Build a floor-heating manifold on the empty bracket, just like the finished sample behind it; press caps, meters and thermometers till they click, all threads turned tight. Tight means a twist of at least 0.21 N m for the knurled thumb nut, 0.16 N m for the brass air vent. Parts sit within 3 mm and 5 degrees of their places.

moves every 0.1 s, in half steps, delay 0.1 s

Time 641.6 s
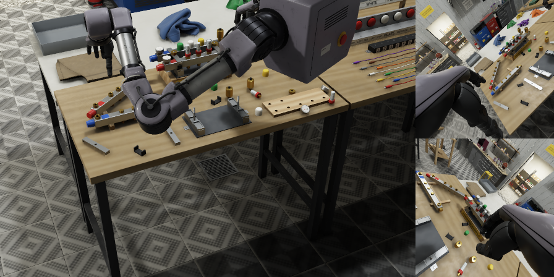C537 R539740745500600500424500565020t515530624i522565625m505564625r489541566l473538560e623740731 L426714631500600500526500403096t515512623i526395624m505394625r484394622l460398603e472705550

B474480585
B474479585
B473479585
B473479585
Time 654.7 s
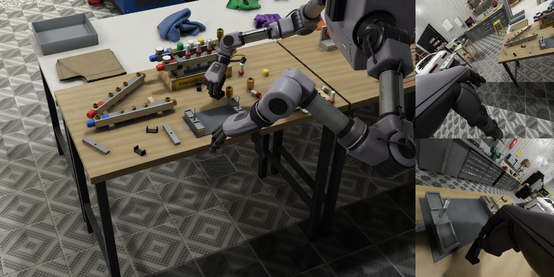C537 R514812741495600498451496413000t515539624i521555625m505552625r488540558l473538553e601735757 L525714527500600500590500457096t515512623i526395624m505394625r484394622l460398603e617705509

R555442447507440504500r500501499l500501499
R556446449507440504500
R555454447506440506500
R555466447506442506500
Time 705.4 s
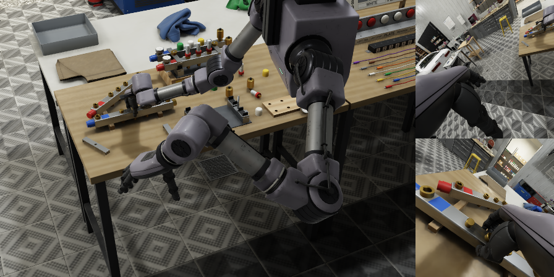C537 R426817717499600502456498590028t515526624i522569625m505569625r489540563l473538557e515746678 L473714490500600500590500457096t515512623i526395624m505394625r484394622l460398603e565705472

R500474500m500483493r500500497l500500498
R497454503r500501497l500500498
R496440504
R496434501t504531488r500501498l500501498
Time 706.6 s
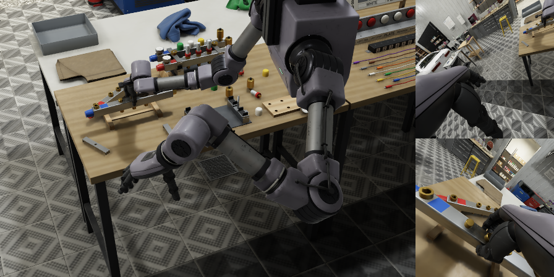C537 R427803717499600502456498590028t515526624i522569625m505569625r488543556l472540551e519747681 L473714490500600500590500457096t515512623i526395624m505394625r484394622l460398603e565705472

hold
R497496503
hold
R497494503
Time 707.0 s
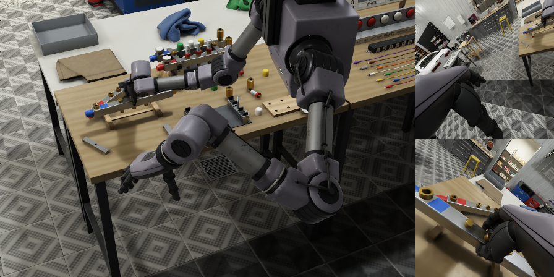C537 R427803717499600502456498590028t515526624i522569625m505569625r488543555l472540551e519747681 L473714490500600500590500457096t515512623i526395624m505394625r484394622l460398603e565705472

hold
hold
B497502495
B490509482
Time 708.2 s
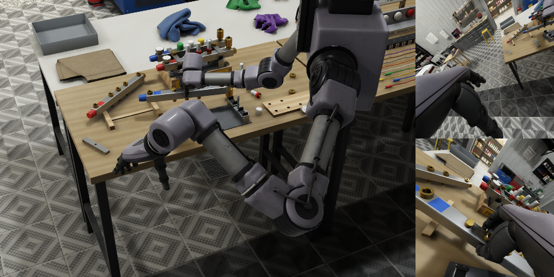C537 R482804734499600502481498598028t515526624i522569625m505569625r488543555l472540551e561747677 L469714503501600500576500435096t515512623i526395624m505394625r484394622l460398603e552706463

hold
R496494501501502499500
hold
hold
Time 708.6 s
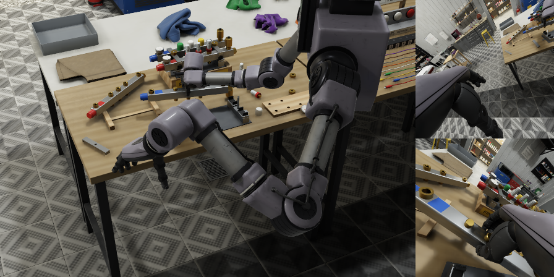C537 R482803735500600502481498598028t515526624i522569625m505569625r488543555l472540551e562747676 L468714503500600500576500435096t515512623i526395624m505394625r484394622l460398603e552705462

hold
R506492500499498499500
R514490497497496500500
R531488494493490499500
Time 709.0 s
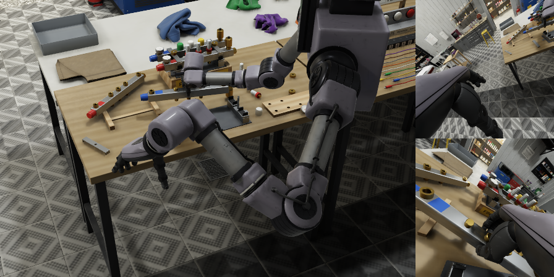C537 R483803734500600502481498598028t515526624i522569625m505569625r488543555l472540551e562747676 L468714503500600500576500435096t515512623i526395624m505394625r484394622l460398603e552705462

R547486490489486497500
R561484487486482497500
R565486485484480496500
R566496484484478496500
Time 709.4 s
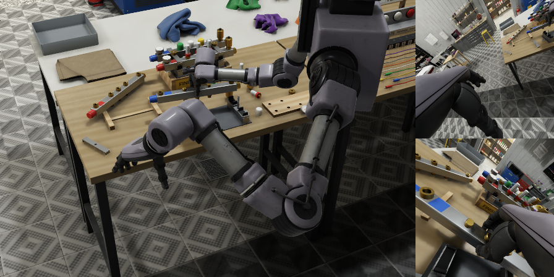C537 R493801732502600494470506595028t515526624i522569625m505569625r488543555l472540551e574749680 L468714503500600500576500435096t515512623i526395624m505394625r484394622l460398603e552705462

R559506485484480496500
R549518487487484496500
R535524493490488496500
R518522496
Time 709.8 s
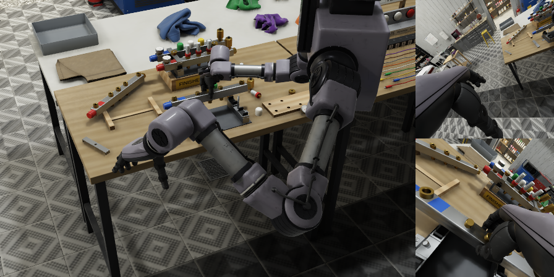C537 R505804728506599485459516590028t515526624i522569625m505569625r488543555l472540551e590748687 L468714503500600500576500435096t515512623i526395624m505394625r484394622l460398603e552705462

R507510499497498500500
R501502501
hold
hold
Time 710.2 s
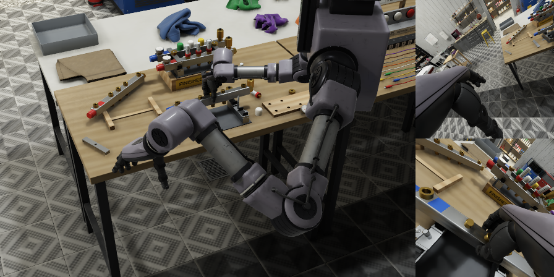C537 R507807727507598483457518588028t515526624i522569625m505569625r488543555l472540551e593748687 L468714503500600500576500435096t515512623i526395624m505394625r484394622l460398603e552705462

hold
hold
hold
hold
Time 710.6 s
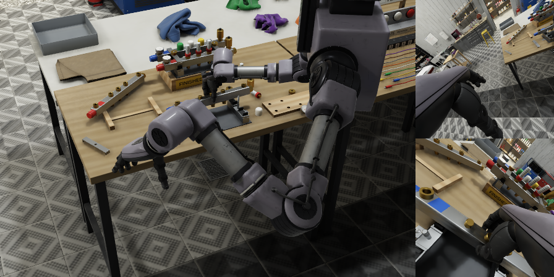C537 R507807727507598483457518588028t515526624i522569625m505569625r488543555l472540551e593748688 L468714503500600500576500435096t515512623i526395624m505394625r484394622l460398603e552705462

hold
hold
hold
hold
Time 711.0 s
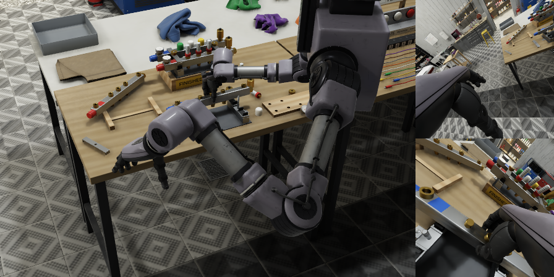C537 R507807727507598483457518588028t515526624i522569625m505569625r488543555l472540551e593748687 L468714503500600500576500435096t515512623i526395624m505394625r484394622l460398603e552705462

R497498500
R497502500499500499500
R497506500
R499506501
R497504503
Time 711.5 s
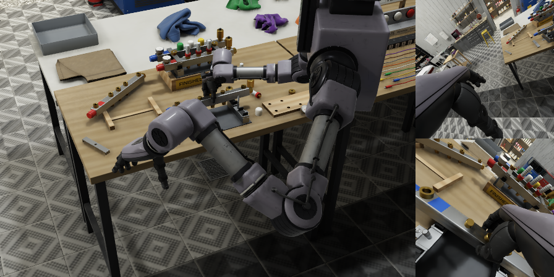C537 R507808727507598482457519588028t515526624i522569625m505569625r488543555l472540551e592749687 L468714503500600500576500435096t515512623i526395624m505394625r484394622l460398603e552705462

R497500506
R497498506506500503500
R500498500516500507500
R503500491523500511500
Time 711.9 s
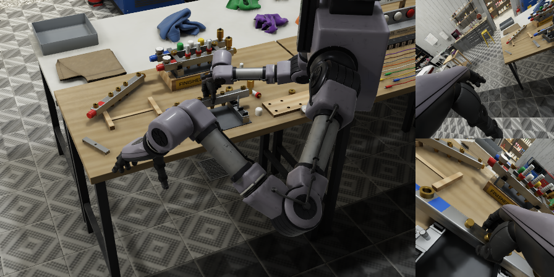C537 R506810728507598484457517589028t515526624i522569625m505569625r488543555l472540551e591749686 L468714503500600500576500435096t515512623i526395624m505394625r484394622l460398603e552705462

R504502490527500512500
R501504493521500510500
R501506496
R500506500t505532488m500484494
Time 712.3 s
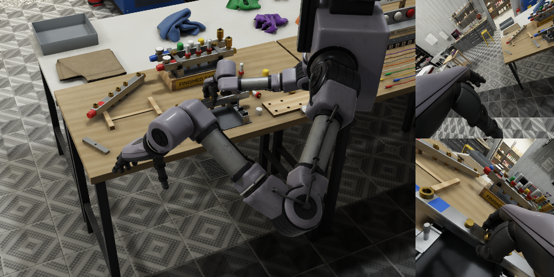C537 R507811727499600500456500590028t515526624i522569625m505569625r488543555l472540551e596752679 L468714503500600500576500435096t515512623i526395624m505394625r484394622l460398603e552705462

R500506500
R497506500
R500508500
R500508500
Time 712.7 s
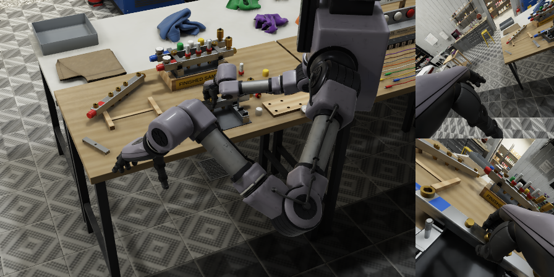C537 R507813727499600501456498590028t515526624i522569625m505568625r488543555l472540551e596752678 L468714503500600500576500435096t515512623i526395624m505394625r484394622l460398603e552705462

R500494500
hold
hold
R499496501
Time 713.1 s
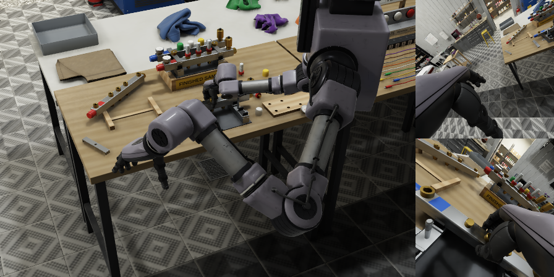C537 R507813727499600501456498590028t516526624i522569625m505568625r488543555l472540551e596752678 L468714503500600500576500435096t515512623i526395624m505394625r484394622l460398603e552705462

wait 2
R499494501
R499490501
R501490501500498500500
hold
R501496501500498500500
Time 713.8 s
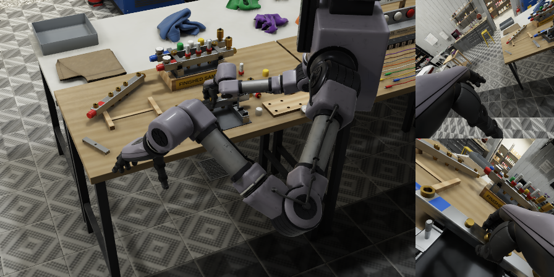C537 R507812727499600501456499590028t516526624i522569625m505568625r488543555l472540551e596752679 L468714503500600500576500435096t515512623i526395624m505394625r484394622l460398603e552705462

hold
R499498501t503532488
R499500501
hold
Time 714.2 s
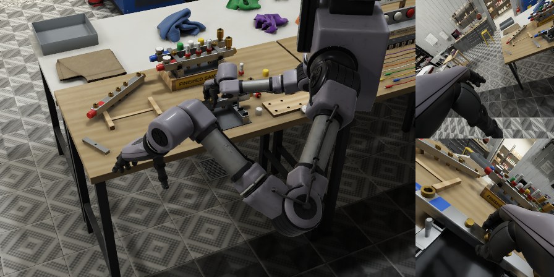C537 R507813727499600501455499589028t516526624i522569625m505568625r488543555l472540551e596752679 L468714503500600500576500435096t515512623i526395624m505394625r484394622l460398603e552705462

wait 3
R499502501t502525492i499487497m500488496
Rt501509498i500496499m500496499
Rt501500500i500501500m500501500
Rt501500500
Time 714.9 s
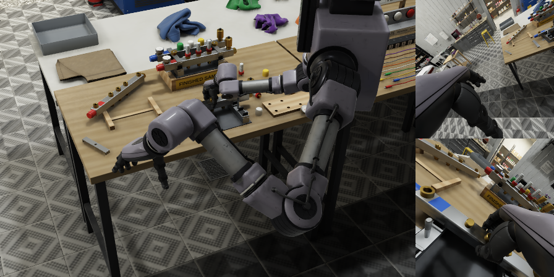C537 R507813727499600501455498589029t515525624i522569625m505568625r488543555l472540551e596752679 L468714503500600500576500435096t515512623i526395624m505394625r484394622l460398603e552705462

Rt500500499i500501500m500501500
Ri500501500m500501500
R501498499t500498500i500503500m500503500
R501490499t500493500i501506500m500506500r500499503l500499502
R501474501r500499505l501498505
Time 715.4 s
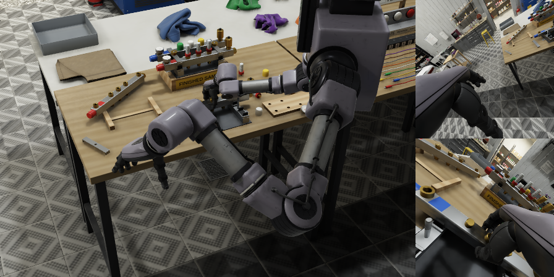C537 R507813727499600501455499589034t515523624i523572625m505571625r488543555l472540551e596752679 L468714503500600500576500435096t515512623i526395624m505394625r484394622l460398603e552705462

R501460501t500497500r500499506l501498506
R499448501i500500501r500499506l500499505
R497446500t500501501i500499500r500499505l500500504
R499458499r500499504
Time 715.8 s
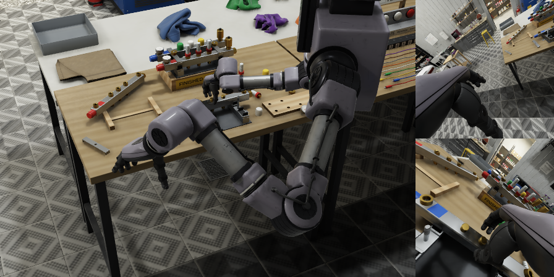C537 R507805727499600501455498589044t515517624i523577625m505576625r489541562l473538557e598751681 L468714503500600500576500435096t515512623i526395624m505394625r484394622l460398603e552705462

R501476499
R500490500
hold
hold
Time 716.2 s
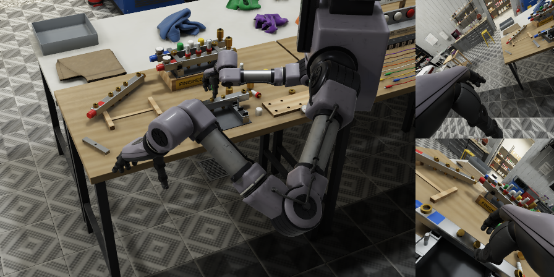C537 R507799727499600501455498589043t515518625i523576625m505576625r489540566l473538559e599750684 L468714503500600500576500435096t515512623i526395624m505394625r484394622l460398603e552705462

hold
hold
hold
R501500499
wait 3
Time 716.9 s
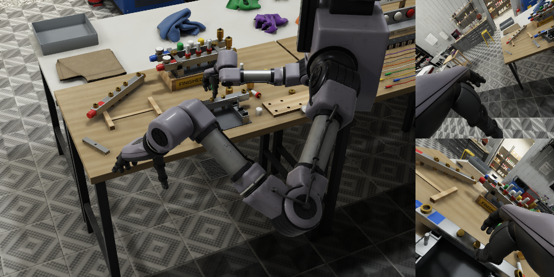C537 R507799727499600501455499589043t515518625i523576625m505576625r489540566l473538559e599750684 L468714503500600500576500435096t515512623i526395624m505394625r484394622l460398603e552705462

B502498502
B510492509
B521483518
B531474527
B539467534
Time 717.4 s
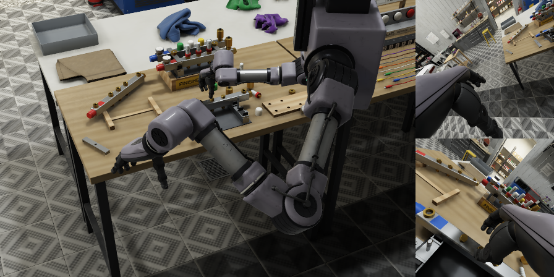C537 R503800727499600501454499589043t515518625i523576625m505576625r489540566l473538559e593750687 L468714503500600500577500436096t515512623i526395624m505394625r484394622l460398603e552705465

B545462539
B548461542
R500500500 B550460544
B546463540
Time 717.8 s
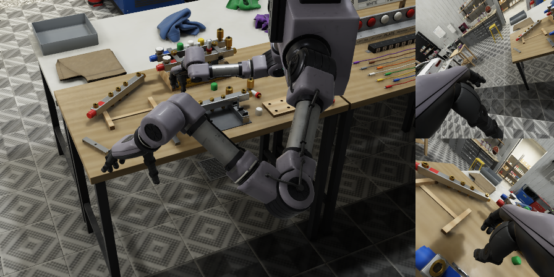C537 R469799733499600501443499582043t515518625i523576625m505576625r489540566l473538559e565750703 L460714506500600500584500446096t515512623i526395624m505394625r484394622l460398603e549705477

B540467534
B532473528
B522481520
B511491511
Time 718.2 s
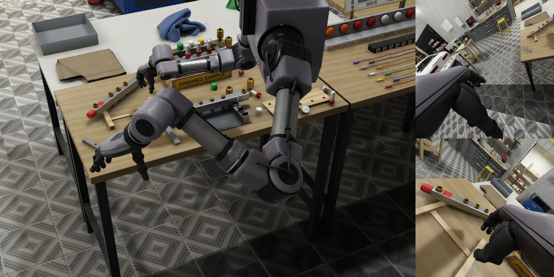C537 R438799735499600501435498576043t515518625i523576625m505576625r489540566l473538559e537750714 L453714508500600501589500455096t515512623i526395624m505394625r484394622l460398603e545705488

hold
hold
hold
hold
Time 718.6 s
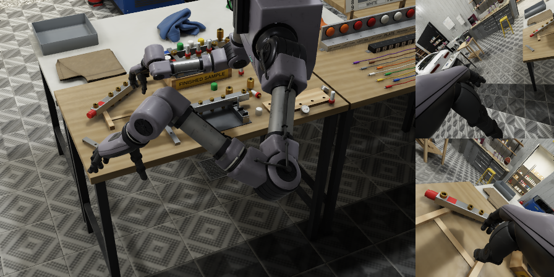C537 R433799734499600501434499575043t515518625i523576625m505576625r489540566l473538559e533750716 L453714508500600500590500457096t515512623i526395624m505394625r484394622l460398603e544705490

hold
R501500499m500499500
R506500494500494500500
R513502484500486500500
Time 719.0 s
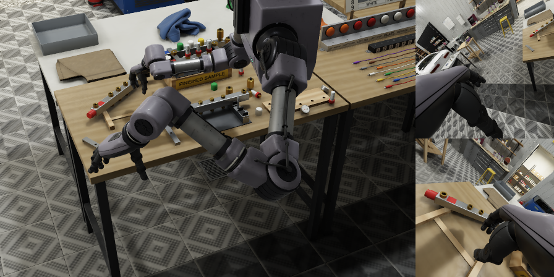C537 R433799734499600501433499574043t515518625i523576625m505576625r489540566l473538559e533750716 L453714508500600500590500457096t515512623i526395624m505394625r484394622l460398603e544705490

R527504467500472500500
R539506449500456500500
R550508437500444500500
R555508430500438500500
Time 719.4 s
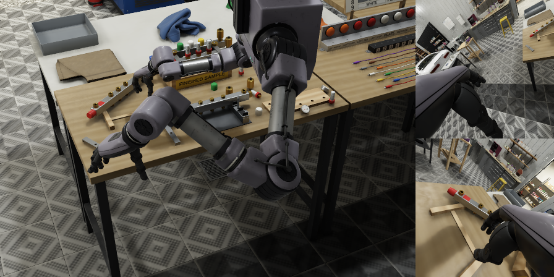C537 R439800726499600501417498556043t515518625i523576625m505575625r489540566l473538559e541749717 L453714508500600500590500457096t515512623i526395624m505394625r484394622l460398603e544705490

R557508425500436503500
R557508425499436501500
R560510424499434501500
R559514426499434501500
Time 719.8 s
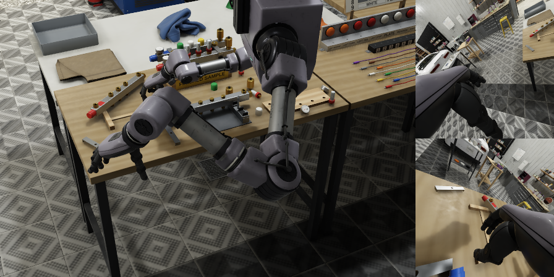C537 R451802710498600501401497513043t515518625i523576625m505575625r489540566l473538559e556747717 L453714508500600500590500457096t515512623i526395624m505394625r484394622l460398603e544705490

R557526427497436500500
R552540433497442500500
R542552443499450501500
R534558454499460501500
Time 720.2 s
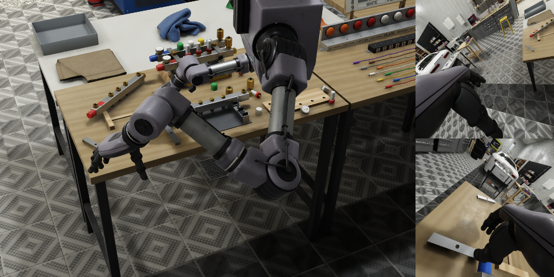C537 R463808696497600500405497470043t515518625i523576625m505575625r489540566l473538559e565745714 L453714508500600500590500457096t515512623i526395624m505394625r484394622l460398603e544705490

R522546472499474499500
R513528484499486499500
R504512496
R501504499
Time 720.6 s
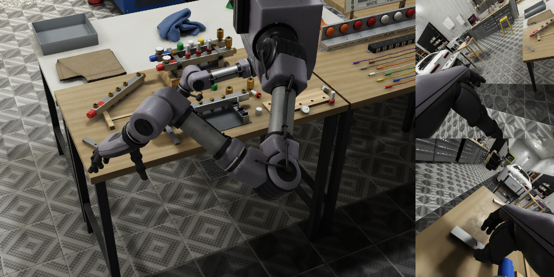C537 R467816690496600499411496454043t515518625i523576625m505575625r489540566l473538559e567747709 L453714508500600500590500457096t515512623i526395624m505394625r484394622l460398603e544705490

hold
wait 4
R500504500
R501510501t500502500i500499500m500498500
R501522501t500506500i500496500m500495500
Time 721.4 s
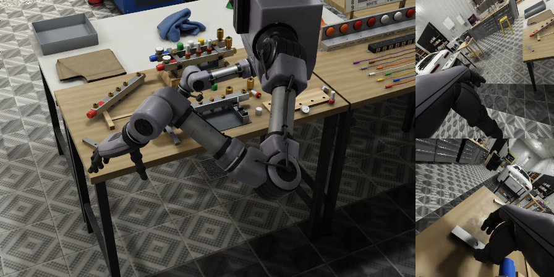C537 R467817690497600499411496454043t515518625i523576625m505575625r489540566l473538559e567747709 L453714508500600500590500457096t515512623i526395624m505394625r484394622l460398603e544705490

R501528501i500496500m500495500
R500528500i500496500
R500522500t500504499i500499500
R500516500t500509498i500496500m500496499r500500498l500500499
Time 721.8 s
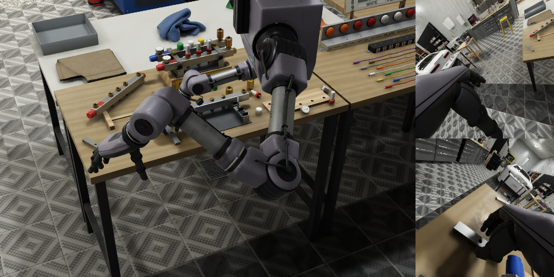C537 R467821690497600498411496454034t515523625i523572625m505570625r489540566l473538559e566748708 L453714508500600500590500457096t515512623i526395624m505394625r484394622l460398603e544705490

R501510501t500502500i500498500m500497500r500499500l500500501
Rt500502500i500496500m500496500r500500501l500500501
R500500500t500496501i500496500m500496501r500500501
Ri500496500m500496500
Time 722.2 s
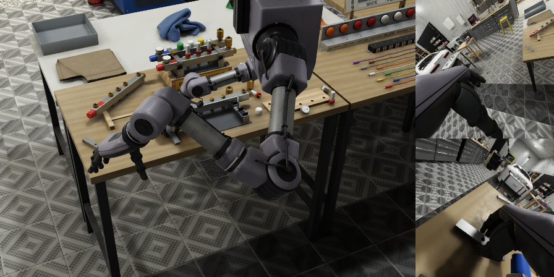C537 R467824690497600498411496454025t515528624i522568625m505567625r489540566l473538560e565749707 L453714508500600500590500457096t515512623i526395624m505394625r484394622l460398603e544705490

Ri500496500m500495500
Ri500496500m500497500
Ri500495500m500500499
Ri500495500m500502500
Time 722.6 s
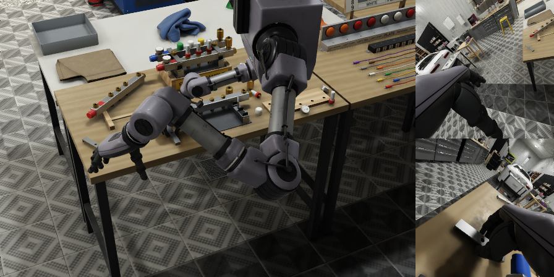C537 R467824690497600499411496454023t515525625i522563625m505562626r489540566l473538560e565749707 L453714508500600500590500457096t515512623i526395624m505394625r484394622l460398603e544705490

Rt500502500i500499500m500499500
Rt500509498i500498499m500496499r500500499l500500499
Rt501515497i500495498m500493498r500500497l500500497
Rt501518495i499492497m500492497
